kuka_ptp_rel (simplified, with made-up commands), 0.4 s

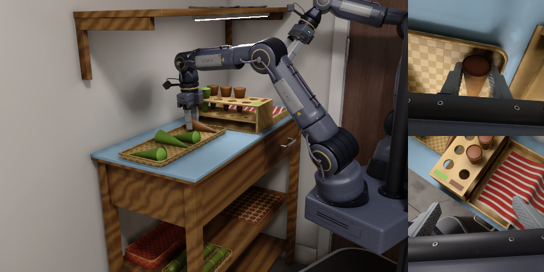R joints -62 14 -26 73 6 73 -26, 413 42 251, 29 51 -81, 87 -49 0, 110. L joints -1 33 -22 60 -7 87 11, 528 384 26, -5 -2 -100, 46 -89 0, 38. Torso joints 265. Base. Camera -595 1133 412, 78 -55 -30, -59 -81 -2

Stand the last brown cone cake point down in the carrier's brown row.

R: PTP_REL {A1 -0.05, A2 -0.04, A3 0.01, A4 0.03, A5 -0.04, A6 -0.01, A7 0.04}
L: PTP_REL {A1 -4.44, A2 -10.38, A3 -0.34, A4 12.80, A5 -3.51, A6 -14.71, A7 1.74}
L: GRIP(36.9)
